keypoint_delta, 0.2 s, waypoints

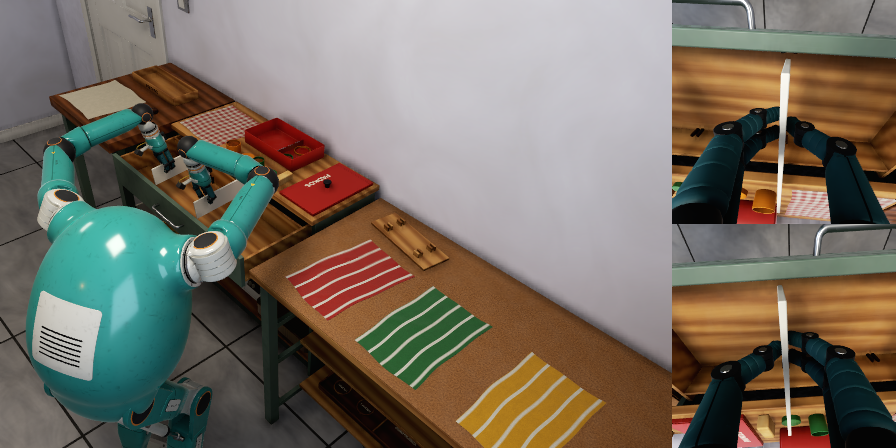R -376 1211 1678, 15 97 19, -69 -3 72, 0, tips 0 -8 145, 12 8 146, -12 8 146. L -559 1212 1872, 21 97 13, -69 5 73, 0, tips 0 8 145, 12 -8 147, -12 -8 146. Base. Camera 2082, 3 61 79, 100 -5 0

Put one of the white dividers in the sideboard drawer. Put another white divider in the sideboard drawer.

R496511497501500499500500499t500526484i500478488m500475486 L496511496501500502501500502t500474485i500524487m500524486 B500500500
